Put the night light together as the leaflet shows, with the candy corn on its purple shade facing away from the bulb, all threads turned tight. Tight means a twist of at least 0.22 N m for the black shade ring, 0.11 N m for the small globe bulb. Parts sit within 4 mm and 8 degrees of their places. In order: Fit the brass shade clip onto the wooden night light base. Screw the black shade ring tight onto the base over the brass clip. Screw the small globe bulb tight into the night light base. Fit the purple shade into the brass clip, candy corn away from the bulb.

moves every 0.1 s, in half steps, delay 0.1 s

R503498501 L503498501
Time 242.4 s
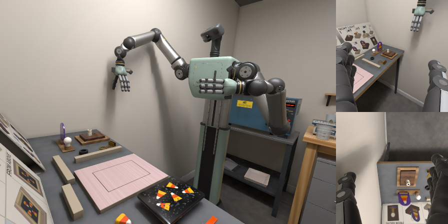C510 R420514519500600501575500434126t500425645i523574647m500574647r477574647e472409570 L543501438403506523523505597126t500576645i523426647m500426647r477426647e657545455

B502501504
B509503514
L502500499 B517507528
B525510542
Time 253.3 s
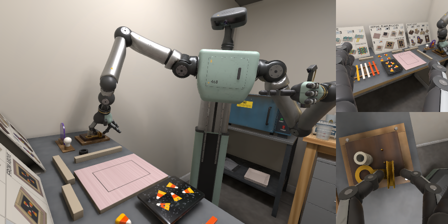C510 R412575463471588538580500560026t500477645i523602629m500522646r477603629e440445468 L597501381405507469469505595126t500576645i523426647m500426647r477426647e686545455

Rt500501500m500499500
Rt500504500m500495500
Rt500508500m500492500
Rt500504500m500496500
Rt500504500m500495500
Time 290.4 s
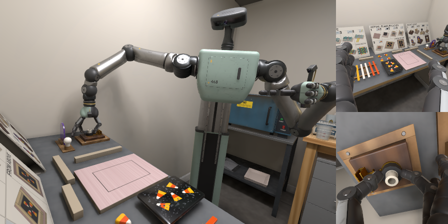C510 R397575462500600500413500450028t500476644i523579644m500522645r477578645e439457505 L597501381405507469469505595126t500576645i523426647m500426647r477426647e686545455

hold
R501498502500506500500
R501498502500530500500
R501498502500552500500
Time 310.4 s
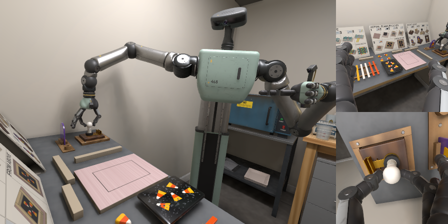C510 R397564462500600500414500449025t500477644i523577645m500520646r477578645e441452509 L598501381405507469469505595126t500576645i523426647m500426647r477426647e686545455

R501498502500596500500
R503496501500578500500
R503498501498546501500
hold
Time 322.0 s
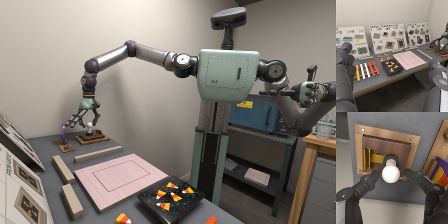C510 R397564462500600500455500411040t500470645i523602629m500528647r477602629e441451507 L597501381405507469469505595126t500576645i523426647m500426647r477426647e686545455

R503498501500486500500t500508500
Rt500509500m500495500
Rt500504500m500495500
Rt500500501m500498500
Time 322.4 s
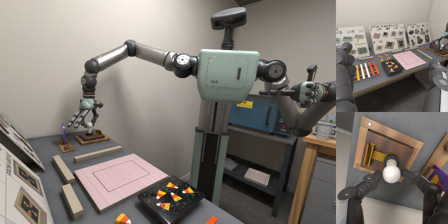C510 R397564462500600500467500406029t500476645i523602629m500522647r477602629e441450507 L597501381405507469469505595126t500576645i523426647m500426647r477426647e686545455

Rt500506498i500499502m500491497r500499501
Rt500513496i500497503m500481493r500496503
R503498501500506500500t500518493i500494505m500475489r500493506
R503498501500534500500i500494505m500477490r500494505
R501498502500564500500t500518493i500494505m500476490r500494505
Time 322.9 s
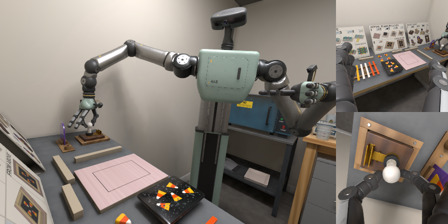C510 R397565462501600500462500407026t500476645i523598633m500520646r477598633e441450507 L597501381405507469469505595126t500576645i523426647m500426647r477426647e686545455

R503496501500578500500i500494505r500494505
R503496501500580500500i500493505r500494504
R500498500500580500500t500518494i500493504
R500496500500576500500i500494504r500496502
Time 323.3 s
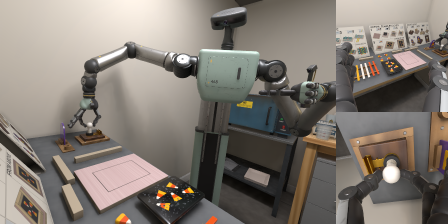C510 R397565462501600500418501443025t500477645i523591638m500520646r477590639e441452508 L598501381405507469469505595126t500576645i523426647m500426647r477426647e686545455

R500496500500548500500i500493504r500495503
Ri500493504r500494503
Rt500517494i500496502r500494503
R501498497499500503500i500497501
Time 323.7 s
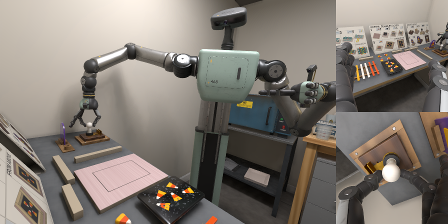C510 R397565463501600501405501468024t500477645i523583643m500519646r477584642e440454509 L597501381405507469469505595126t500576645i523426647m500426647r477426647e686545455

Ri500497501r500496502
Ri500497501r500496502
R503498497498502501500i500497501r500496502
R503498497498512501500
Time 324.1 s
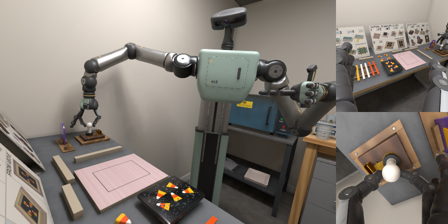C510 R397565463500600500405500468024t500477644i523579644m500519646r477580644e440454509 L598501381405507469469505595126t500576645i523426647m500426647r477426647e686545455

R501498497500522500500
R501498496500516500500
hold
hold
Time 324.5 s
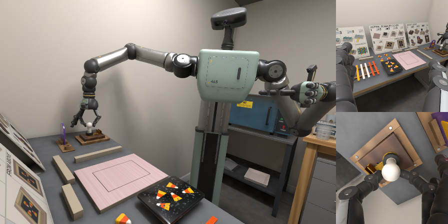C510 R397564463501600501402501478024t500477644i523578645m500519646r477578645e440454509 L598501381405507469469505595126t500576645i523426647m500426647r477426647e686545455

Rt500515495m500480492
Rt500507498m500491497
Rt500499500m500500501
Rm500501500
hold
Rt500500499m500501499
Rt500500499m500502499
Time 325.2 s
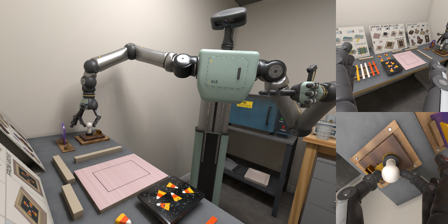C510 R397565462501600500402501479029t500474645i523578645m500520646r477578645e440454509 L597501381405507469469505595126t500576645i523426647m500426647r477426647e686545455

Rt500496500i500505498m500507500r500505498
Rt500495500i500514492r500514492
R503498503t500495500i500517491r500514492
Rt500498500i500516490m500503500r500513491
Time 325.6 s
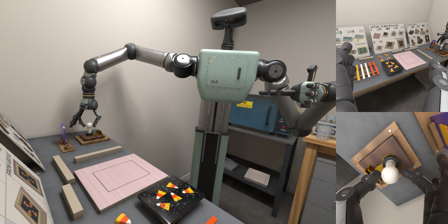C510 R397565462500600500402500478037t500471645i523583643m500525646r477583643e440454509 L598501381405507469469505595126t500576645i523426647m500426647r477426647e686545455

R503486503t500501500i500511492r500512491
R503468503t500501500r500510492
R503456501500474500500i500504496
R503452501500438500500
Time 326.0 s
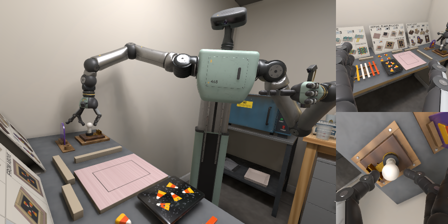C510 R397562462500600500402500478041t500469645i523598633m500528646r477599632e441453510 L597501381405507469469505595126t500576645i523426647m500426647r477426647e686545455

R501454502501410502500i500504496
R500458500501398502500r500501499
R496466495503394501500t500504500m500497500
R490474491505396502500m500496500
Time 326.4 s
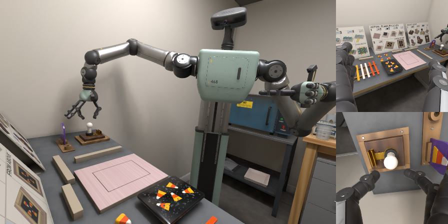C510 R397552462500600500432500427041t500469645i523598633m500528646r477602630e443446510 L598501381405507469469505595126t500576645i523426647m500426647r477426647e686545455

R486484486510400505500t500504500
R481492483513404508500t500504500m500496500
R478498480515406507500t500504500m500496500
R478500480518408504500t500502500m500498500
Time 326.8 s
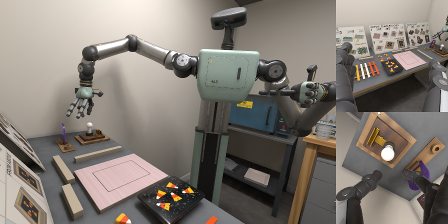C510 R393549459495600506500506400033t500474645i523598633m500524646r477602629e442443504 L597501381405507469469505595126t500576645i523426647m500426647r477426647e686545455

R477502478520408503500t500499500m500501500
R477502478522406503500t500500501m500501500
R477500478523408500500t500506499i500503497m500491498r500498502
R477500478526410497500t500513496i500500499m500480494r500495504
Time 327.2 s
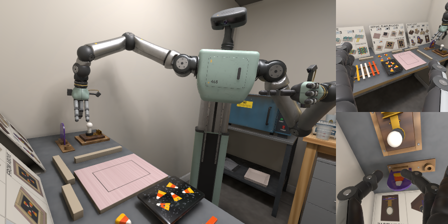C510 R387550454486598514564520426030t500475645i523598633m500523646r477602629e440443493 L597501381405507469469505595126t500576645i523426647m500426647r477426647e686545455

R477502478528410494500t500501500i500505496m500501501r500501500
R477502478530410494500m500506502
R477500478531412491500t500495502i500508493
R477500478533412490500i500504496m500504501
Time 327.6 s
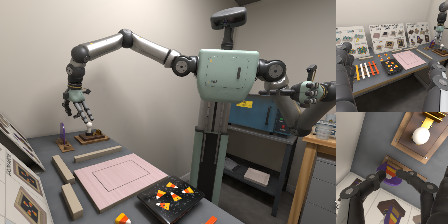C510 R381550449478595523596525487019t500480644i523599633m500517645r477602630e440443481 L597501381405507469469505595126t500576645i523426647m500426647r477426647e686545455

R477502478534414488500i500502498
R478500480535416485500
R484502485529434487500i500503497
R490506491521458493500i500503497
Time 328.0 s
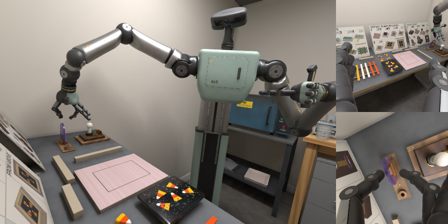C510 R375551445471591531584509554025t500478645i523601631m500521646r477603629e442441464 L598501381405507469469505595126t500576645i523426647m500426647r477426647e686545455

R495504498509478497500
R500500500502492499500
hold
hold
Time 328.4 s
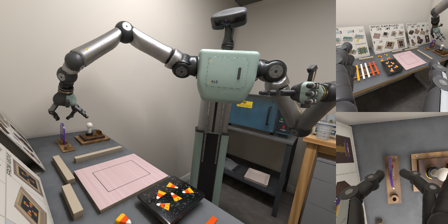C510 R374552443468589533571500570025t500478645i523601631m500521646r477603629e444442458 L597501381405507469469505595126t500576645i523426647m500426647r477426647e686545455

R503496501500500500500
hold
R503502501
R501514502500498500500
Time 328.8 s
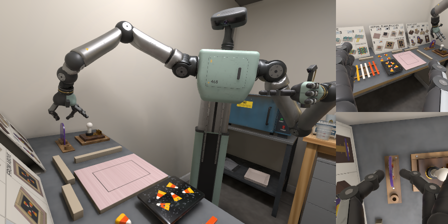C510 R374552443468589533571500570025t500478645i523601631m500521646r477603629e444442458 L598501381405507469469505595126t500576645i523426647m500426647r477426647e686545455

R501526502
R501534502
R503538501
R503534501
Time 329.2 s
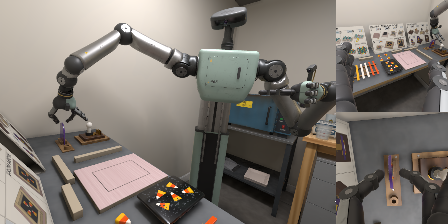C510 R373557443468589533571499571025t500478645i523601631m500521646r477603629e443446456 L598501381405507469469505595126t500576645i523426647m500426647r477426647e686545455

R503524501
R503512501
hold
hold
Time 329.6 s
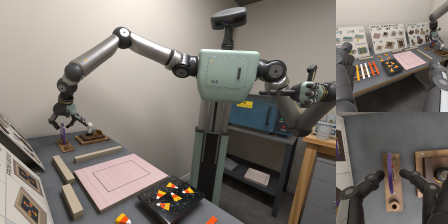C510 R373564443468589533571499571025t500478645i523601631m500521646r477603629e442450455 L597501381405507469469505595126t500576645i523426647m500426647r477426647e686545455

Rt500502500i500502498m500498500
Rt500505500m500496500
hold
Rt500505500m500496500
Rt500505500m500496500
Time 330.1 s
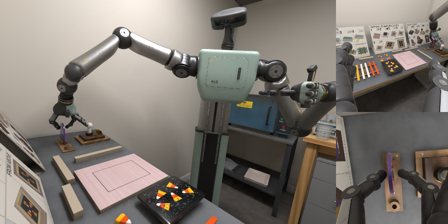C510 R373564443468589533571499571018t500482645i523600631m500517646r477603629e442450455 L597501381405507469469505595126t500576645i523426647m500426647r477426647e686545455

Rt500505500m500496500
Rt500505500m500496500
Rt500505500m500496500
Rt500505500m500496500
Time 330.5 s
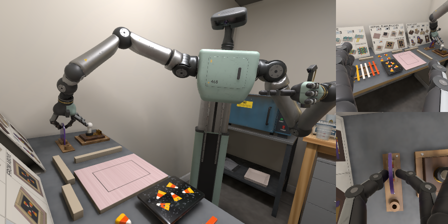C510 R373564443468589533571499571008t500487645i523600631m500513646r477603629e442450455 L597501381405507469469505595126t500576645i523426647m500426647r477426647e686545455

Rt500505500m500496500
Rt500508496i500501499m500487494r500498501
Rt500519489i500499501m500469482r500495504
Rt500529480i500496503m500457467r500494505
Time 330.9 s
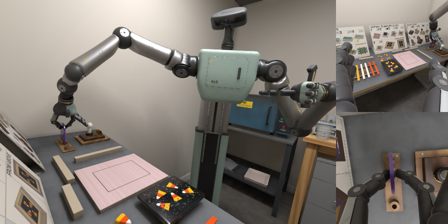C510 R373564443468589533571499571004t500490645i523600632m500511646r477602630e442450455 L598501381405507469469505595126t500576645i523426647m500426647r477426647e686545455

Rt500529480i500494505m500457466r500494505
R503492501t500526484i500493505m500460471r500494505
R503476501t500520489i500493505m500466479r500493505
R503458501t500515493i500493505m500474486r500493504
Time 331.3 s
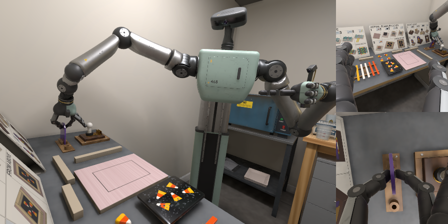C510 R373563443468589533571499571001t500491644i523593637m500510646r477595636e442450455 L597501381405507469469505595126t500576645i523426647m500426647r477426647e686545455

R503438501t500512494i500493504m500477488r500493504
R505422502497500499500t500513494i500495503r500493504
R506406504t500516492i500498501m500474486r500493504
R516406514497500497500t500519490i500497501m500470482r500493504
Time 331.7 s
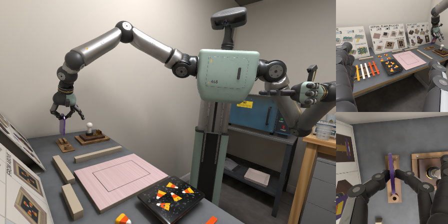C510 R374549443468589532571500571002t500490644i523585642m500510646r477586641e444441459 L597501381405507469469505595126t500576645i523426647m500426647r477426647e686545455

R535426528t500522487m500466478r500493503
R559452545501500497500t500525485i500497501m500462474r500495503e521442548
R576476558503502497500t500528482i500496502m500458469e523448551
R588492566t500529481i500495502m500456466
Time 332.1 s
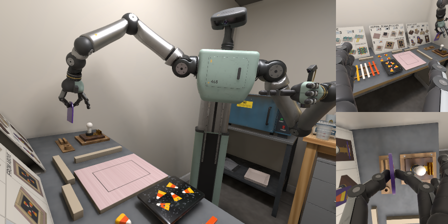C510 R382536450470590531570499571002t500491644i523582643m500510646r477579645e448428469 L597501381405507469469505595126t500576645i523426647m500426647r477426647e686545455

R591498569502502499500r500499500
R585504565502502499500
R570524551504502499500
R551542535
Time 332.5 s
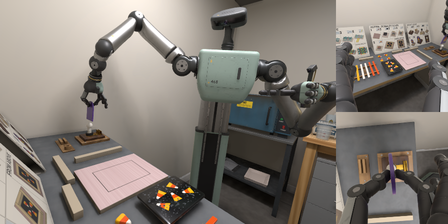C510 R401537463470590532571498570001t500491644i523577645m500510646r477577645e453419482 L598501381405506469469505595126t500576645i523426647m500426647r477426647e686545455

R525550516504502501500
R506548506
R501534502
R503520501
